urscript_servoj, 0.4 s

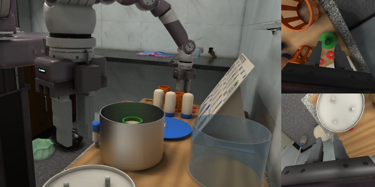R joints 28 34 20 91 0 34 -5, 434 -387 204, 0 0 -100, 39 92 0, 28. L joints 29 66 18 57 0 39 -74, 504 434 69, 0 0 -100, 71 71 0, 33. Torso joints 803. Base. Camera 636 -704 375, -28 92 -27, 95 30 4
servoj([0.4906, 0.5980, 0.3512, 1.5905, 0.0003, 0.5961, -0.0892]) # right
rq_move(178) # right
servoj([0.5054, 1.1526, 0.3176, 0.9868, -0.0013, 0.6814, -1.2906]) # left
rq_move(166) # left
set_torso([0.803])
set_base([0.000, 0.000, 0.0000])

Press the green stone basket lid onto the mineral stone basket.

servoj([0.5033, 1.1715, 0.3162, 0.9743, -0.0012, 0.6766, -1.2885]) # left
